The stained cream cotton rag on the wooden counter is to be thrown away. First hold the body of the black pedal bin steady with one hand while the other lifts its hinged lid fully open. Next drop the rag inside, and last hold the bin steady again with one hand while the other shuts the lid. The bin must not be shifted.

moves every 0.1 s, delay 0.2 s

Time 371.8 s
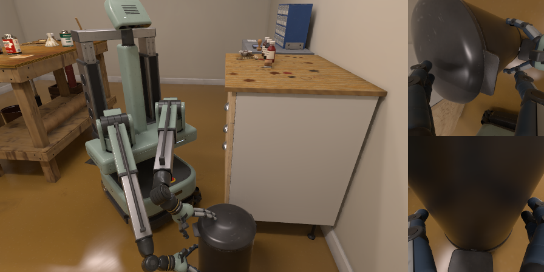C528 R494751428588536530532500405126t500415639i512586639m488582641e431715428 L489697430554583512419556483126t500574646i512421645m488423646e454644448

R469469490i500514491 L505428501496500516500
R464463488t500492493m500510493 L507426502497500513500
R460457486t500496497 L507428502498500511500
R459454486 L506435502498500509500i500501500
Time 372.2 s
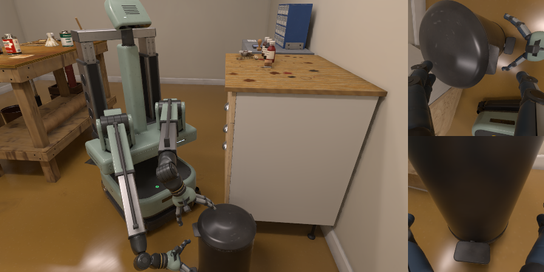C528 R485743425588536530532500405126t500400627i512602629m488599631e423707426 L489676430538592508410539481126t500575645i512425646m488426646e462622450

R460452486m500503498 L505454501499500507500
R461451487
R464452488
R468456489
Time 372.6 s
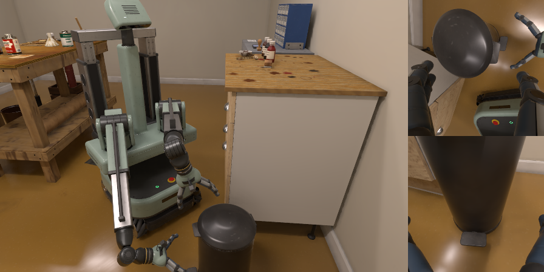C528 R473728421588536530532500405126t500398625i512602629m488602629e412695424 L490660431530595506407531481126t500575645i512426646m488426646e468606451

R478469493
hold
hold
R499497499
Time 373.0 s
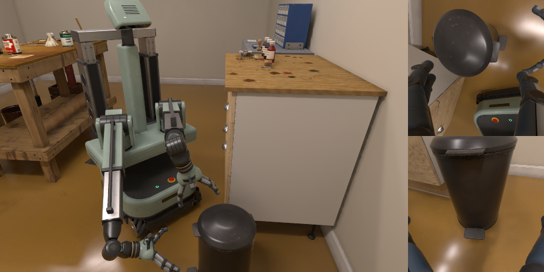C528 R464717418588536530532500405126t500398625i512602629m488602628e405685422 L490659431530595507407531480126t500575645i512426646m488426646e468606451

hold
hold
hold
hold
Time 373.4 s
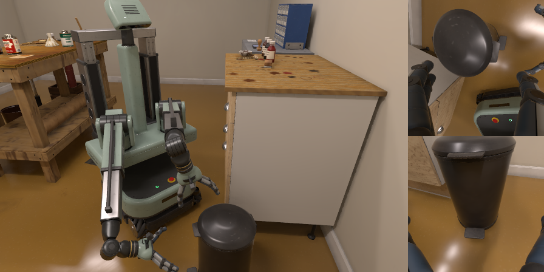C528 R464716418588536530532500405126t500398625i512602629m488602629e405685422 L490660431530595507407531480126t500575645i512426646m488426646e468606451

hold
hold
hold
hold
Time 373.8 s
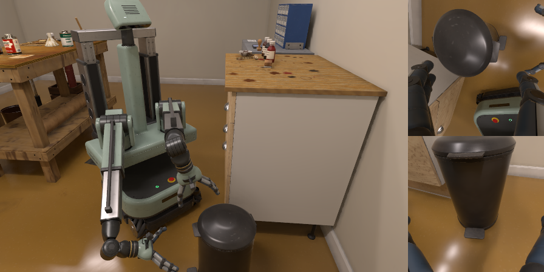C528 R464716418588536530532500405126t500398625i512602629m488602629e405685422 L490660431530595507407531480126t500575645i512426646m488426646e468606451

hold
hold
hold
hold
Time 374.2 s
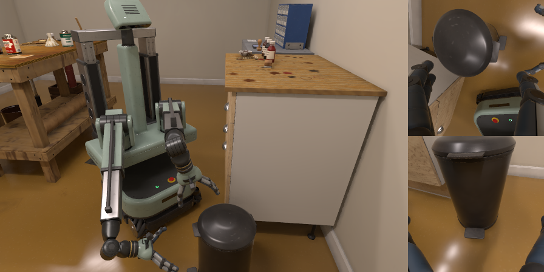C528 R464716418588536530532500405126t500398625i512602629m488602629e405685422 L490660431530595507407531480126t500575645i512426646m488426646e468606451

done
